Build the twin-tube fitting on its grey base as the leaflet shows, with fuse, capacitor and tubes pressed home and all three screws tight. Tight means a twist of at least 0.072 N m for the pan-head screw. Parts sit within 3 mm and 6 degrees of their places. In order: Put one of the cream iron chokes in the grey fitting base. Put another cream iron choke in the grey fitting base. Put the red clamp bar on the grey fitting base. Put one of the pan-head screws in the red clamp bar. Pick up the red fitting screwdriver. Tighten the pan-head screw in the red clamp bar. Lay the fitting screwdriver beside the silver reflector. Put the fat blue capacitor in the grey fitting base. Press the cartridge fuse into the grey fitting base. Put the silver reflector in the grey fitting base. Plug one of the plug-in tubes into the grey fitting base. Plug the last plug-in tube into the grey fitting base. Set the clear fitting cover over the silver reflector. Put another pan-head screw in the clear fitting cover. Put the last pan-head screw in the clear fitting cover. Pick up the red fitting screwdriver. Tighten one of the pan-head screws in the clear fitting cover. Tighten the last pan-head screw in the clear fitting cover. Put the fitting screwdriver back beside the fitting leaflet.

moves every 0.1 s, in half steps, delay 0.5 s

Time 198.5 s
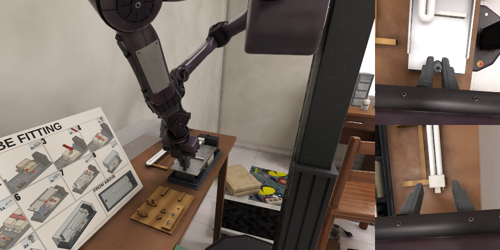C520 R478597469483591461409500540046e539486527 L500597413515593535592500460012e478480335

R500522490
R501512494
hold
hold
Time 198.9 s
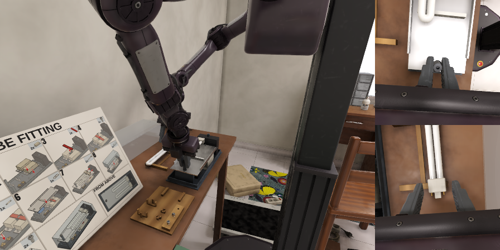C520 R477604466483591461409500541046e537491522 L500597413515593534592500460012e478480335

R502498498500500500475
hold
hold
hold
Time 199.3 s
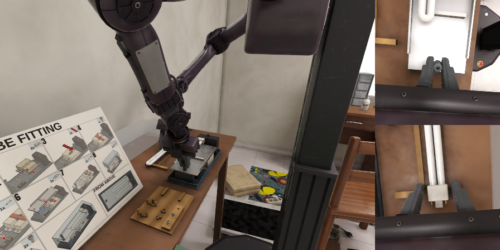C520 R477608464482591461409500541046e536493520 L500597413515593534592500460012e478480335

hold
hold
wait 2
R504468501
R508438500
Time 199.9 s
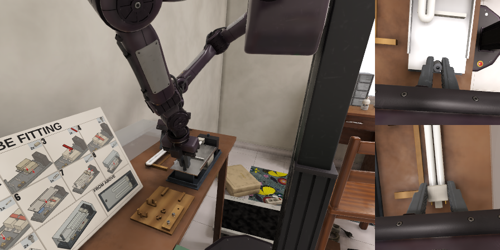C520 R477608464483591461409500541031e536493519 L500597413515593535592500460012e478480335

R523424497
R541424490e518454543
R564440485
R584464479
R595484475
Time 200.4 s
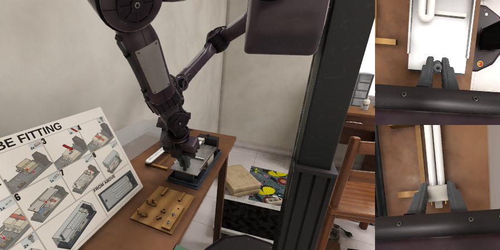C520 R477604464482590461409500541031e537492521 L500597413515593535592500460012e478480335

R597494475
R595500475
R595502477
R590510478
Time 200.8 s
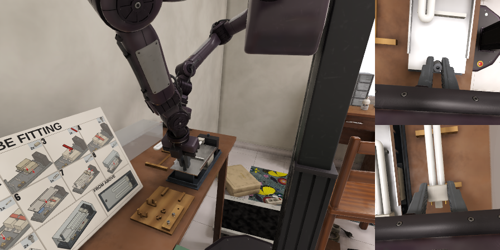C520 R488590462482591462409500541031e542482531 L500597413515593535591500460012e478480335

R578518480
R552530484
R528536494
R513524499
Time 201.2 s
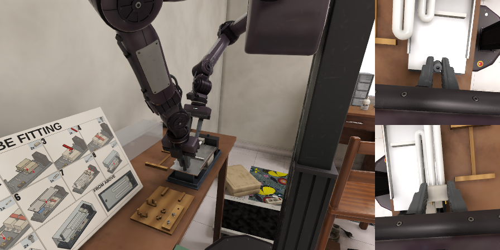C520 R511588456482591461409500541031e554483538 L500597413515593535592500460012e478480335

hold
R502500498
hold
hold
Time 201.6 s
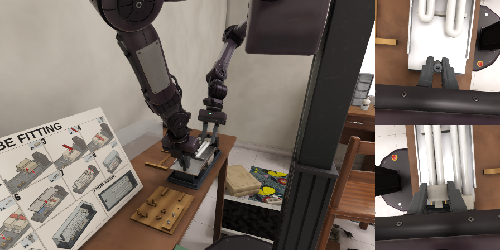C520 R523595452483591461409500541031e558488538 L500597413515593535592500460012e478480335

hold
R503500505
R506504509
R509504514502500502500
R511500517
R508498512500500500500
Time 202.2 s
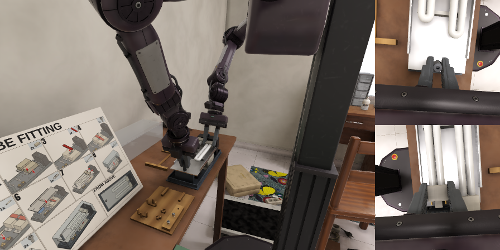C520 R523596452483591461409500541031e558489538 L500597413515593535592500460012e478480335

hold
hold
hold
R506498509 L503500496
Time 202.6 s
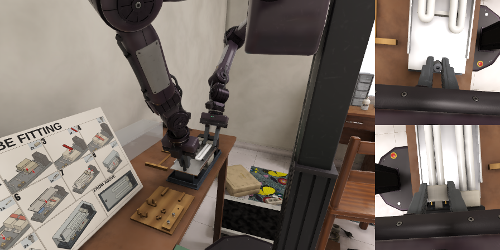C520 R525596455482591462409499541031e559488538 L500597413515593534592500460012e478480335

R509498516 L501500494
R510500519 L498500489
R512500521e503488507 L497500487
R510500519 L497500485
hold
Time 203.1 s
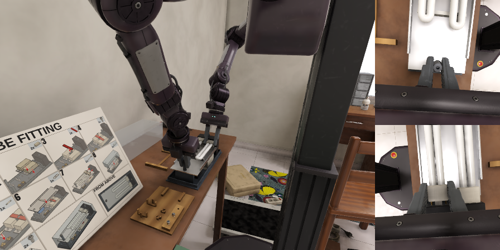C520 R525596456482590461409499541031e561488539 L500597413515593534592500460012e478480335

R505500507 L496500489
R504500503 L497500493
R501500496 L499500496
R499500494 L500500498
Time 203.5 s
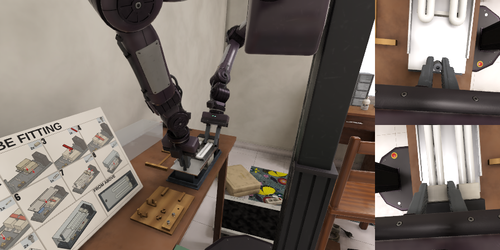C520 R526596457482590460409500541031e562486540 L500597413515592535591500459012e478480334

L500500500
R500498492
hold
hold
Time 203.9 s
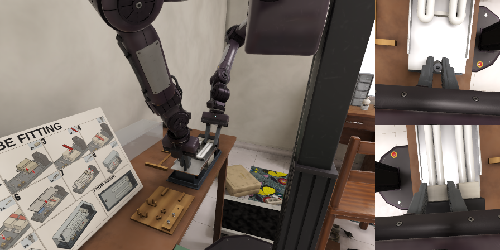C520 R526596457482590461409500541031e561486540 L500597413516592535591500459012e478480335

R500498492500500502514 L500500500500500502514
R500498492500500502507
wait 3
R500500498500500500500
hold
hold
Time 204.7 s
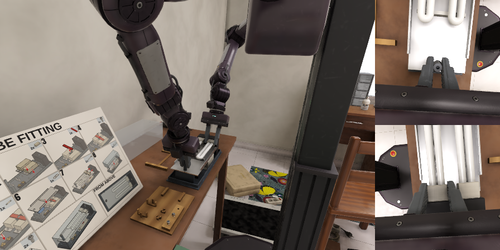C520 R526596457482591462409499541031e561487540 L500597413515592535591500459012e478480334

hold
hold
hold
hold
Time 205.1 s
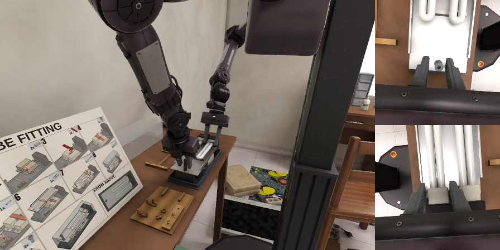C520 R525596456482591462409499541038e560487539 L499597413515593535591501460026e478480335

hold
L500500500
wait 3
R500472510500504500500 L496470491498496500500
R495448522500512498540 L489442485498492498540
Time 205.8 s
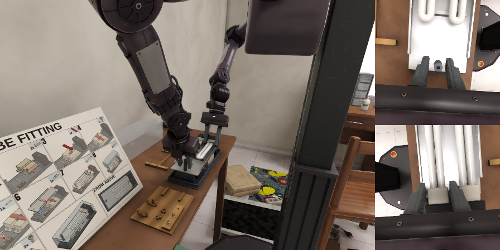C520 R525596456482591462409499541038e560487539 L500597413515593535591501459026e478480335

R477450530499522496540 L478442499498480498540
R458464534497530493540 L469456520496470497540
R446478536497534493540 L459472538497466495540
R441488539497534493540 L453486549497466495540
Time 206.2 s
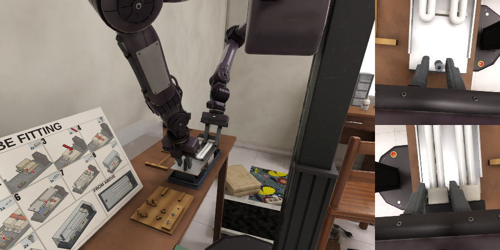C520 R525594457482591462409500542038e562485540 L499594412515593534592500461026e479479333

R439492538495534493540 L450496553497464495540
R439492536495534495533 L452498553499464496537e476508546
R442494535497534495500 L455498550499466496500
R442494535497534495500 L453496549499466496500
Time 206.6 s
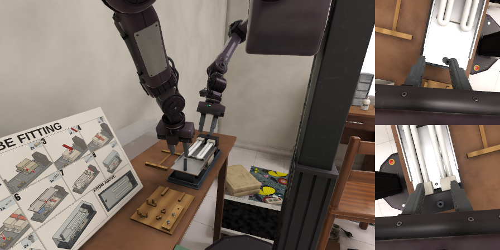C520 R519586463478591464418503558049e565481543 L493585415511593535597498476046e480475330

R441494537495534495500 L449498547501464496500
R441494537495534497500e483498494 L444498543501464496500
R441496537495534497500e479496494 L441498539501466496500
R439494536493534496500e481504492 L439496536503466496500
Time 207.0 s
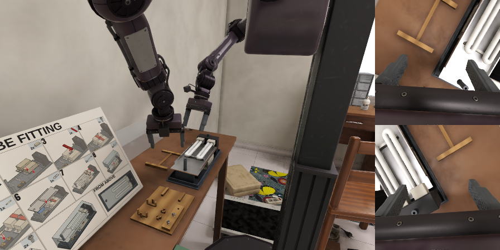C520 R505584472474591468437509577104e564480543 L482584427505593536600494504103e475476338

R439494536493534496500e484508490 L437496530503466496500
R442494535492534498500e482506490 L433494525503466496500
R442496535492534498500 L432496521503466496500
R439494536492534498500 L433496517505466495500
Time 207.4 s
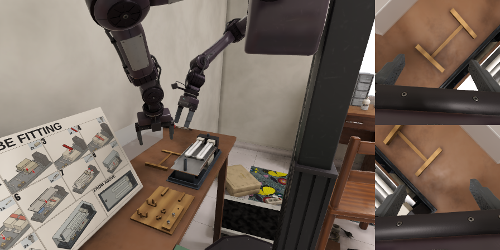C520 R489583481468591472463515591104e560479542 L468584438498593536594489534104e472479348

R442494535492534498500 L431494516505464495500
R442496535492534498500 L432496514505464497500
R439498536492534498500 L432498514507466497500
R442502535490532500500 L434502513507468495500
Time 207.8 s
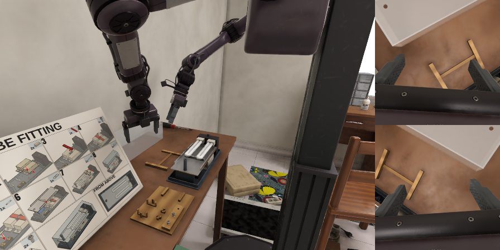C520 R476582490463590475488522597104e557481540 L453583444491593536581485557104e470481354

R451514531492526500500 L442514512505474497500
R462524525494520501500 L455526509504480499500
R479516512 L476516505502488498500
L496504499500496500500
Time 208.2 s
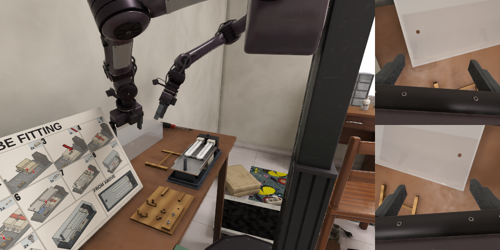C520 R463582497459589479511528595104e553482538 L439583448485592537565481574104e470483358

R504496499502500500500
hold
hold
hold
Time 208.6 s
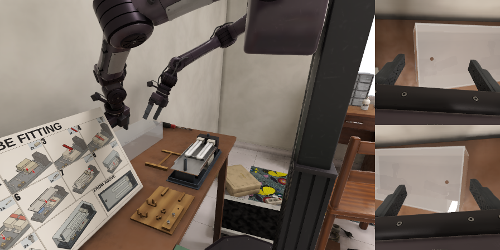C520 R453586504456588481528534590104e547487533 L427587450482591537549476584104e471487365

R502518492 L509518508
R503534486 L519534518
R503526484 L519524518
R499506485 L512506513
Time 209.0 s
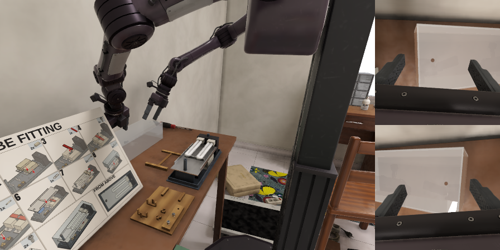C520 R453586504456588482528533590104e548487533 L427587450481591537549476584104e471487365

R495496485 L508498512502500500500
R497496485 L508496512
R498498489 L506496509
R498496489498500502500
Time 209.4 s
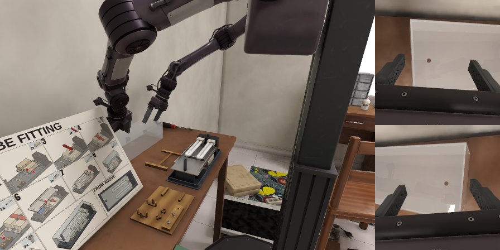C520 R453591502456588481528533590104e546489531 L430592454481591537549476584104e472490369

hold
L507496508
R498492489 L507492508
R498472489 L507470508
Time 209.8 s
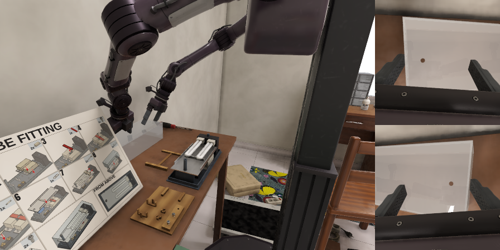C520 R452591500456588483529532590105e545490530 L430592455481591537549476584105e472490370

R500446490 L509446506
R509424486 L518426502
R521416478 L529416496
R535420471 L544420487e493464458
R549432461496496501500 L560432478
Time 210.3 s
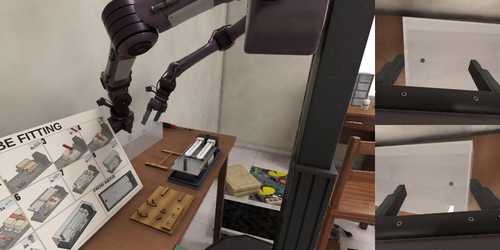C520 R452591500456588483530532590105e545490530 L430592455480591536548477584105e472490370

R562448456e533476525 L573448472502500498500
R569460451498496502500 L580460468
R572468450 L583468466
R574472448 L583472466
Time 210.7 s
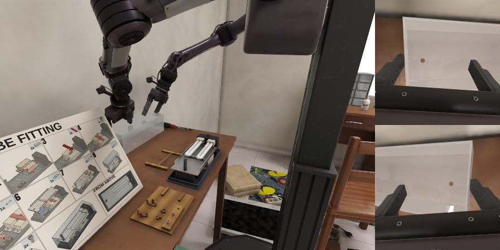C520 R456575498456588483530532590105e551482537 L434576453480591536548477584105e469482360

R576480449496496501500 L585480465502500498500
R576486449 L587486465
R574494450 L583492466
R567500453 L576498471e516496464
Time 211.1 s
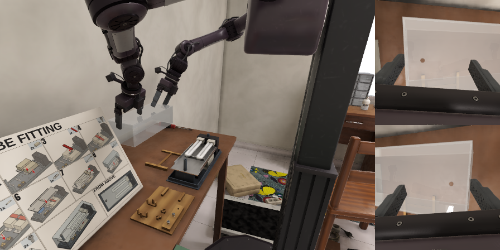C520 R470565490457588483529532590105e560478543 L448566445480591536548477585105e472478347

R553506460 L562506478e513500476
R537508469 L546510487e512506484
R521506478 L527508496e506504491
L514500503
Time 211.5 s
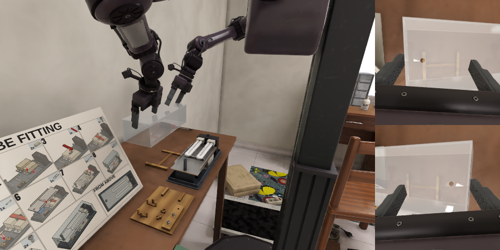C520 R486562481457588482528532591105e569478545 L465563436479591535547477585106e476478337

hold
hold
hold
B496500500
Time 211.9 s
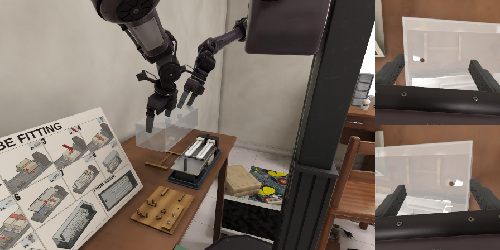C520 R497564475457588482528532591105e572479545 L476565430479591535547478585106e478478333

B485500500
R502494488497498504500 B470501499
B457502499
B451502499
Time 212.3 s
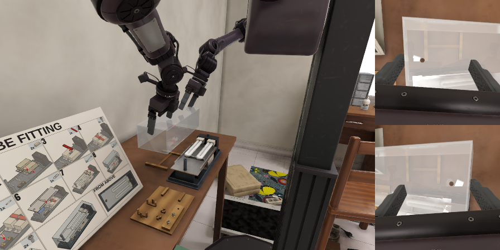C520 R497564475457588482528532591105e572479545 L476565430479591535547478585106e478478333

B452502500
L505498507504500499500 B461501500
B476501500
L490502516 B492500500
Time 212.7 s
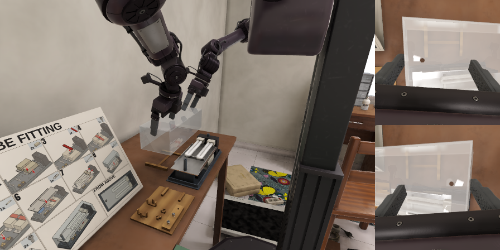C520 R504565472457589482528532591105e583479540 L483566427480591535547478585106e489478328

hold
hold
hold
hold
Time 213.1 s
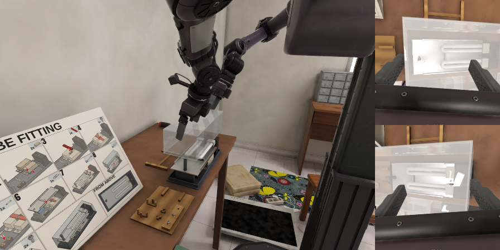C520 R524564463456588482527532591105e597479534 L503564417479591536547477585106e503478321

hold
hold
hold
hold
